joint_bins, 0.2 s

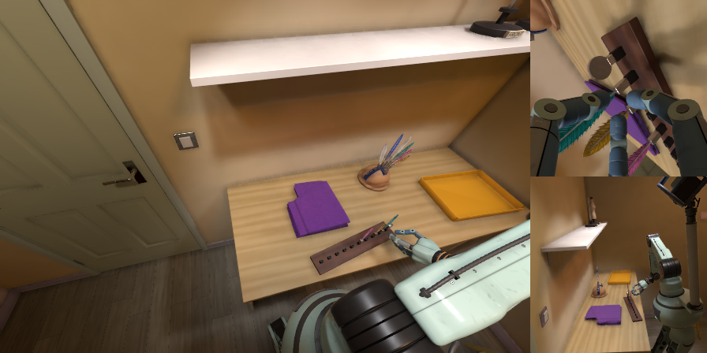R joints 94 65 107 -98 -62 -111, 140 -436 79, 82 0 -57, -29 87 -41, 20, tips 0 -18 146, 16 9 147, -16 9 146. Torso joints 304. Base. Camera 41 180 834, 60 -26 -75, -40 -92 0

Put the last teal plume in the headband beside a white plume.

123 133 127 136 129 123 37 128 128 128 128 128 128 128 128 128 128 128 128 128
